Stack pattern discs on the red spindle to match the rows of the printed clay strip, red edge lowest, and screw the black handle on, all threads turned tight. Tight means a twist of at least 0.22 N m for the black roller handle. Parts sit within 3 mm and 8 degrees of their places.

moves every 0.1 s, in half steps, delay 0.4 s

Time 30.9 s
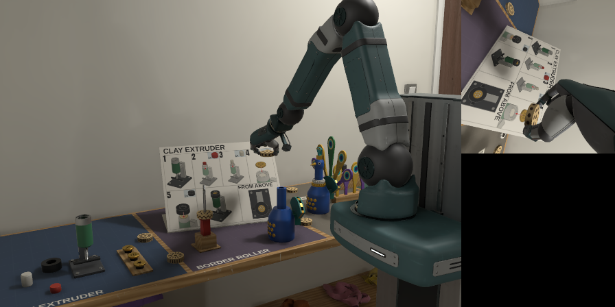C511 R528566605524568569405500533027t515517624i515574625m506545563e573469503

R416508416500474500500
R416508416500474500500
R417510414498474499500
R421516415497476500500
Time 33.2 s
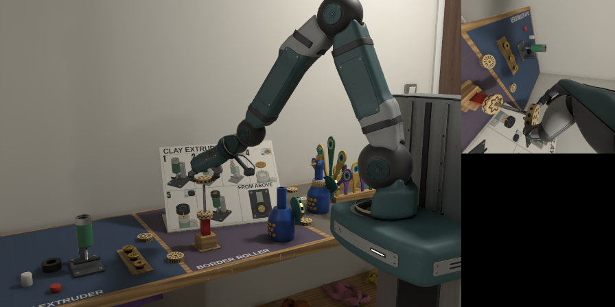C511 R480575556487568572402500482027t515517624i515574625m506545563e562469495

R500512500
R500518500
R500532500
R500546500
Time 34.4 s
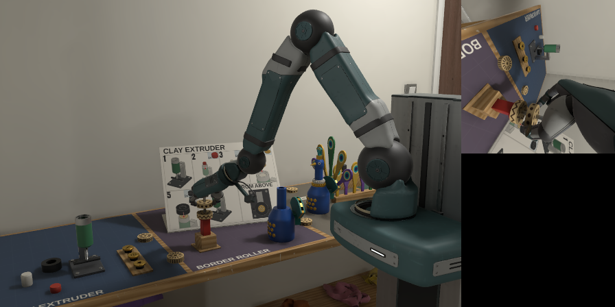C511 R480595556487568572402500482027t515517624i515574625m506545563e549476504

hold
hold
Rt500510499i502490498
Rt500503500i501496500
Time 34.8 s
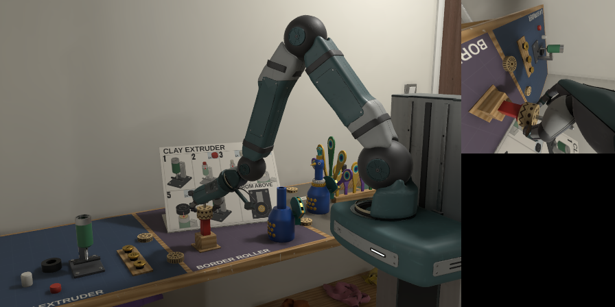C511 R480598556487568572402500482027t515517624i515574625m506545563e545479506

Rt500499500i500501500
Rt500497500i499503500
Rt500495500i499505500
Rt500488500i500514500m500499505
Rt500492500i500511500m500498507
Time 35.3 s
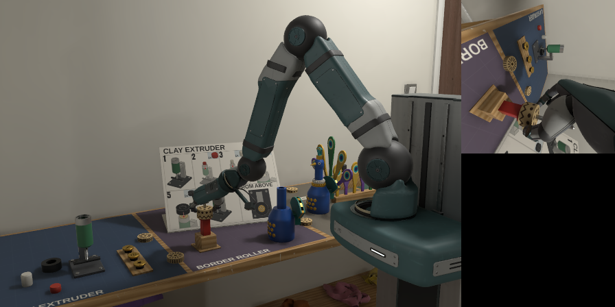C511 R480598556487568572402500482028t515516624i515574625m506545563e545479506

Ri501506500m500499508
R500500497m500500506
R501502486500498500500m500501504
R501504468500494500500t500501500
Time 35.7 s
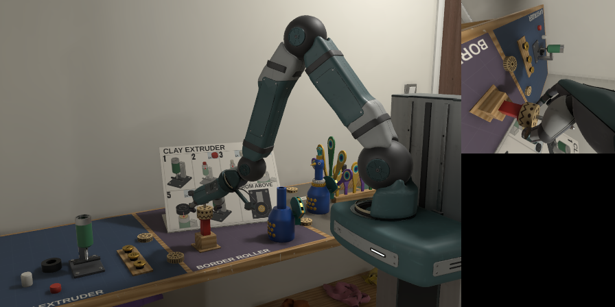C511 R480598556487568572402500482038t515510625i514581626m506544564e545479506

R491508446500488500500
R475514431500484500500m500500501
R448520440500482500500
R423522459500484500500
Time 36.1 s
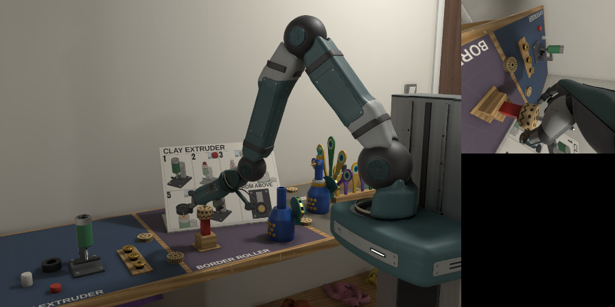C511 R480599555486568572402500481045t515505624i515587626m506543573e545479506

R408522488500490500500
R407522517
R411524538
R416524552500502500500
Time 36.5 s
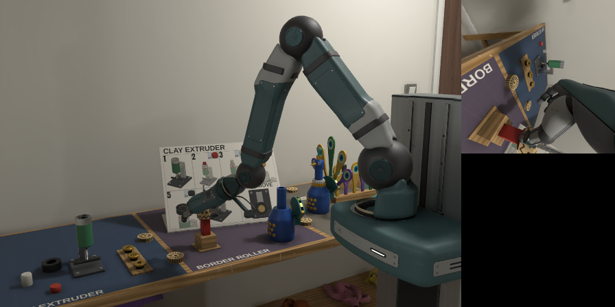C511 R474601543479568570404500471044t515506624i515587626m506544574e541480502

R420524560500504500500
R423524562500504500500
R431524558502504501500
R440524552500504503500
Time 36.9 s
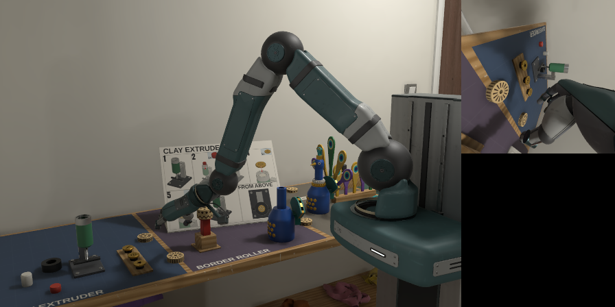C511 R455606546476568569406500467044t515506624i515587626m506544574e531489505

R459520537
R480516523500502500500
R493508512
R498504506
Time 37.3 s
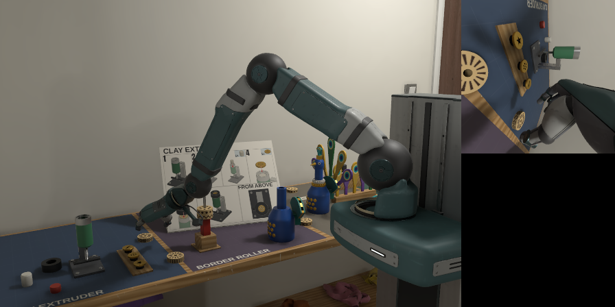C511 R439612558478568570405501469044t515506624i515587626m506544574e522501511

hold
hold
hold
hold
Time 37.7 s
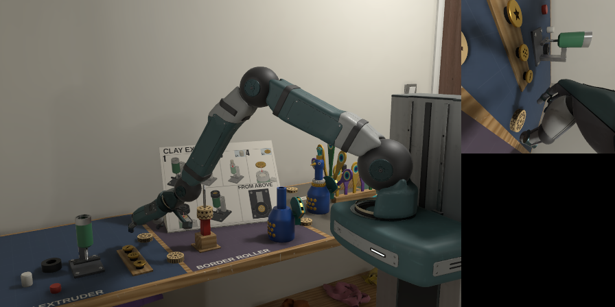C511 R433616564479568570404500471044t515506624i515587626m506544574e519508513

hold
R496510509500502500500t500501500
R494522518t500506500i500495500m500500499
R492536527500504500500t500501500i500499500m500500501
R490540530t500506500i500494500m500500499
R492534524500502500500t500499500i500500499m500500501
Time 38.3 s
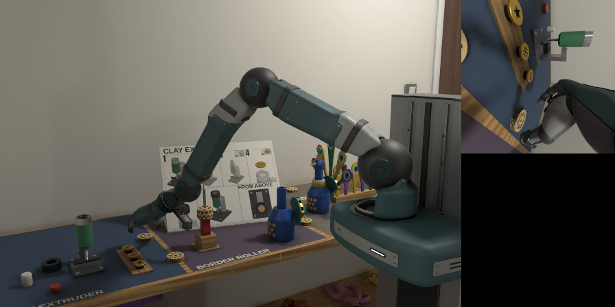C511 R433616564479568570404500471044t515506624i515587626m506544574e519508514

R495522516500502500500i500501500
R498512509
Ri500501500
hold
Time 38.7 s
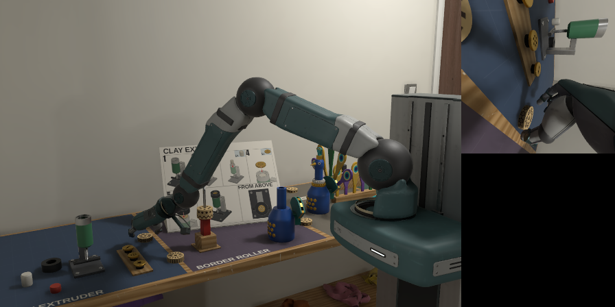C511 R431622570481568570404500473039t515510624i515584626m506544574e517515517

hold
hold
hold
hold
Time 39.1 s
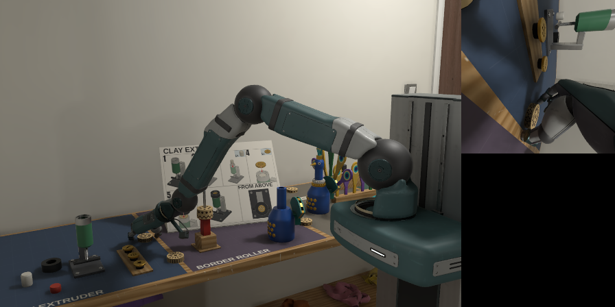C511 R430626572481568571403500474041t515509624i515585625m506544575e516518518

R501498498
hold
R498500499
hold
R500500500
Rt500511500i500488500
hold
Rt500511500i500488500
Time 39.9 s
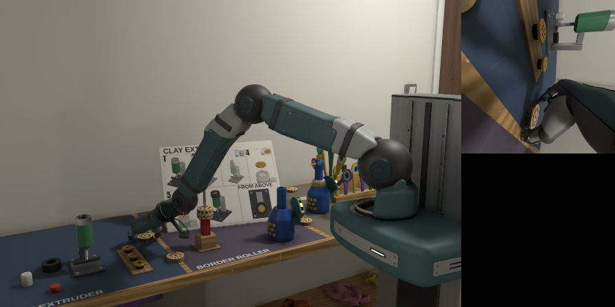C511 R430625572481568571403500474041t515509624i515585625m506544575e516518518

Rt500501500i500499500
Rt501502499i501495499m500500499
Rt501508498i501490498m500500497
Rt501512498i501487498
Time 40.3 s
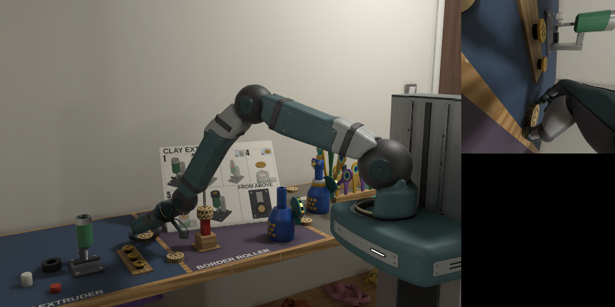C511 R430625572481568571403500474029t515516625i515576625m506544575e516518518

Rm500500497
R501492498t500514498i501486498m500500497
R501480496t501514498m500500497
R505460486500498500500m500500497
R514438475m500500497
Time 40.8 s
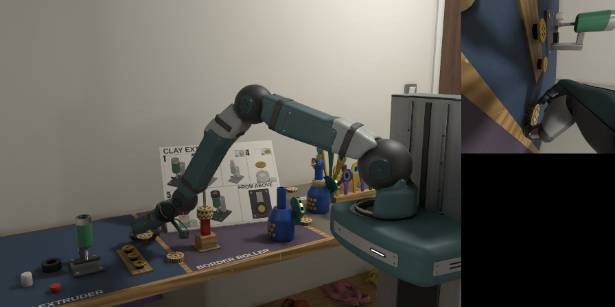C511 R430625572481568571403500474027t515517624i515574625m506544572e516518518

R529424472
R546418479m500500497
R555418487500502500500
R559418492500504500500m500500497
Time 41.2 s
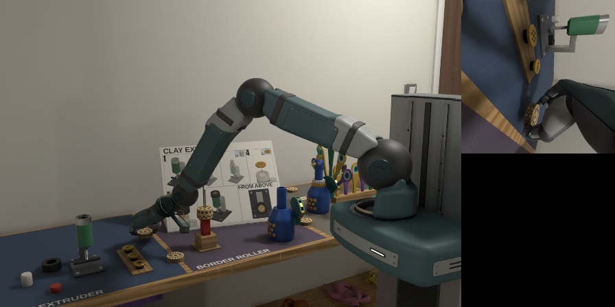C511 R431619570481568570404500473027t515516624i515573626m506544568e517514517

R560418493500504500500
R560418493500504500500
R562420492498504499500m500501499
R564420491498504499500
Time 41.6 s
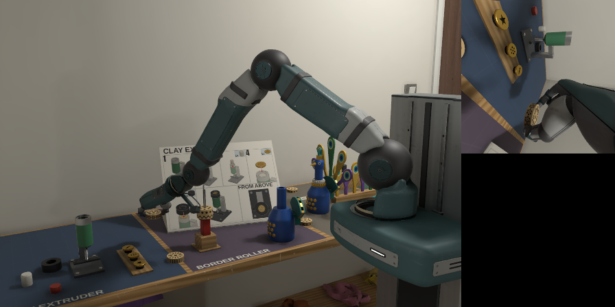C511 R441602565481568571404500474027t515516624i515573626m506544565e526497512

R570428490500504500500
R578438486500506500500
R580456483
R579478479498504499500
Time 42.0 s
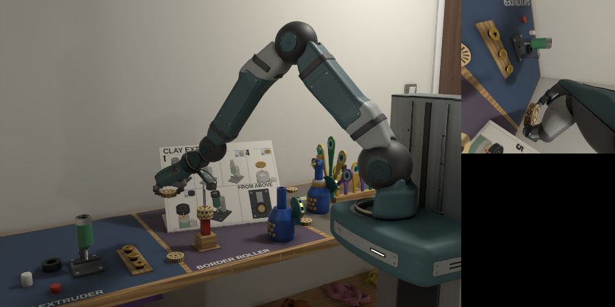C511 R454584563483568571403500476028t515516624i515573626m506544563e540482506

R564498481498504499500
R543508490
R522510497500502500500
R510506500
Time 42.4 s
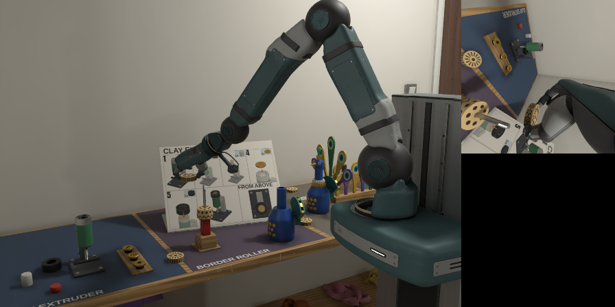C511 R470573559485568572402500480028t515516624i515573626m506545563e556472498

R504504501
hold
hold
hold
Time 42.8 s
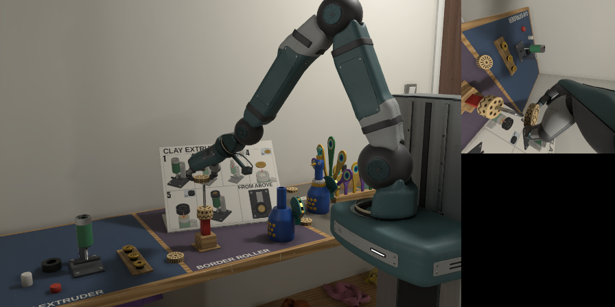C511 R478574556486568572402499482028t515516624i515573626m506545563e562469495

hold
Rt500514498
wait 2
R506504499
R508508499
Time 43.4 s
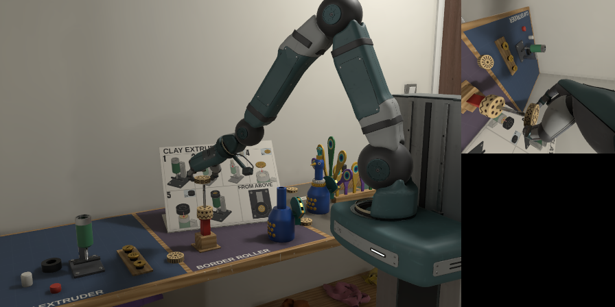C511 R479574556486568572402500482028t515516624i515573626m506545563e562469495

R506510499
R503508500500500500500
R500508500
R500510500
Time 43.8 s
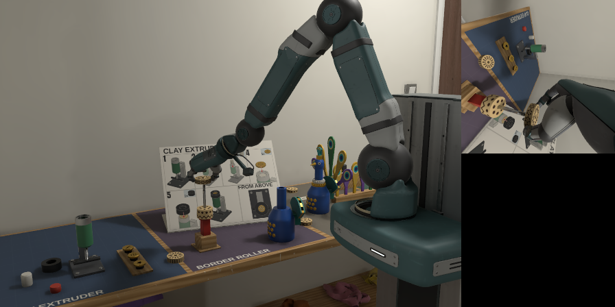C511 R479575556487568572402500482028t514516624i515573626m506545563e562469495

R500516500
R500524500
R500540500
R500554500
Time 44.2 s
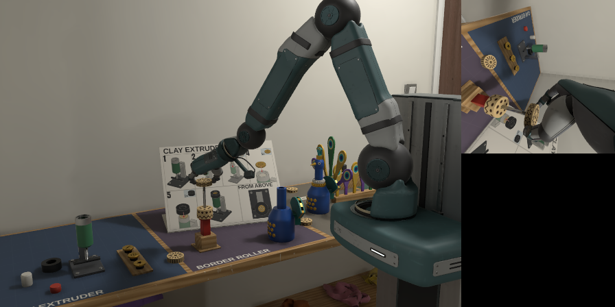C511 R480577556487568572402500482028t514516624i515573626m506545563e561470495

R500556500
R500552500
R501538498
R500524500
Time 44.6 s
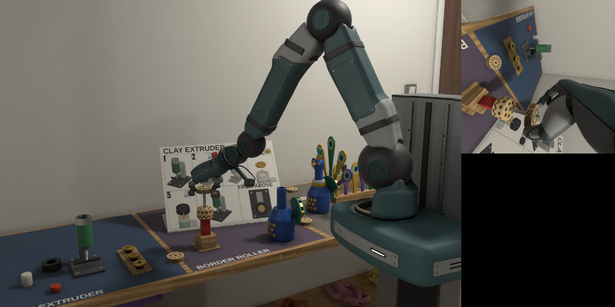C511 R480584556487568572402500482028t514516624i515573626m506545563e557471498

R500512500
hold
hold
Rt501511499i502490498
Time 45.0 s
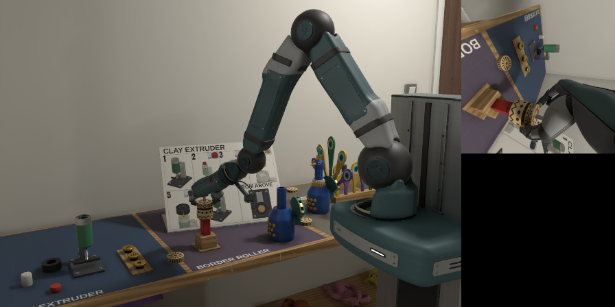C511 R480593556487568572402500482028t514516624i515573626m506545563e549476503

Rt500504500i500497500
Rt500499500i500501500
Rt500497500i500503500
Rt500495500i500505500
Rt500488500i500514500m500499505
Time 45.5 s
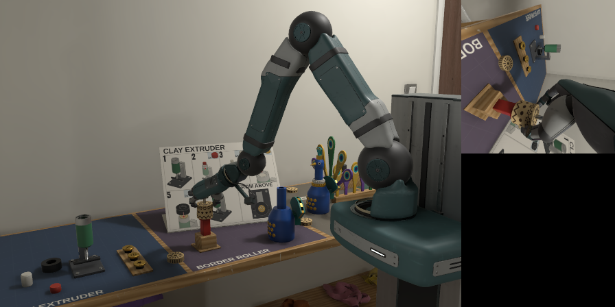C511 R480594556487568572402500482028t514516624i515573626m506545563e548477504

Rt501492500i500511500m500498507
Rt501496500m500499508
R501498498m500500506
R501486496496502502500m500501504
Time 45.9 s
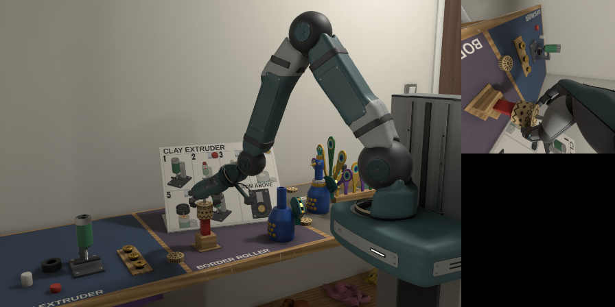C511 R480594556487568572402500482033t514513624i515577626m506545563e548477504

R502470494492504504500
R501446498488510509500m500500502
R500426507483516512500m500500501
R499420522480520513500
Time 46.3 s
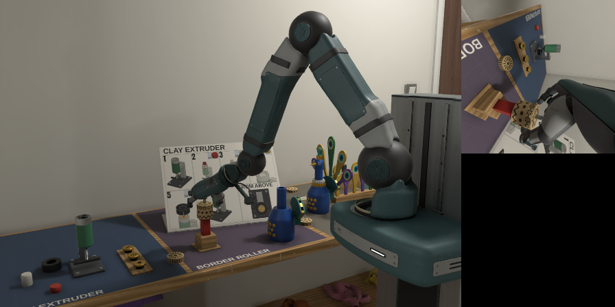C511 R480594556487568572402500482045t515506624i515588626m506543571e548477504

R500422533480524513500
R497424540479524514500
R493424540479524514500
R491424541479524514500
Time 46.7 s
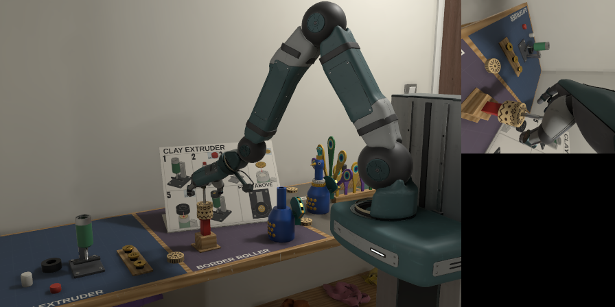C511 R480584556488573567401493490045t515506624i515588626m506543574e556472499

R493424542481524515500
R492426544481524515500
R493426542481524515500
R493430540484522515500
